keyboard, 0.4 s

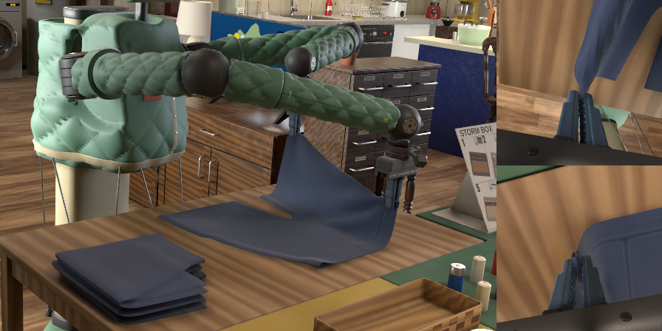R 405 580 1833, 0 100 0, -76 0 -65, 9. L 172 498 2202, 1 100 0, -75 1 -66, 5. Base. Camera 694, 2 27 96, 100 -7 0

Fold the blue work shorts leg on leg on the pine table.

R> a21 r21 s18 x2 L> a37 r37 s32
